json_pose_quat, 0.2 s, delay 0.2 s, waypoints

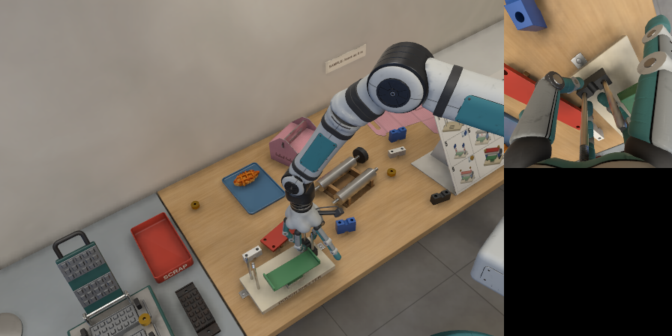R 602 151 816, -4 0 -100, 27 96 -1, 32, tips 0 -24 146, 105 -34 136, 14 19 146, -15 20 146, -105 -34 136. Base. Camera 85 706 1846, 57 -45 -69, -71 -70 -13
{"arm": {"position": [0.602, 0.151, 0.816], "rotation": [0.020, -0.135, -0.991, 0.001], "gripper": 0.032, "thumb": [0.000, -0.024, 0.146], "index": [0.105, -0.034, 0.136], "middle": [0.014, 0.019, 0.146], "ring": [-0.015, 0.020, 0.146], "little": [-0.105, -0.034, 0.136]}, "base": [0.000, 0.000, 0.000]}

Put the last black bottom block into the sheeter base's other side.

{"arm": {"position": [0.602, 0.151, 0.846], "rotation": [0.014, -0.131, -0.991, 0.000], "gripper": 0.033, "index": [0.112, -0.036, 0.130], "ring": [-0.015, 0.020, 0.147], "little": [-0.109, -0.036, 0.131]}, "base": [0.001, 0.000, 0.000]}
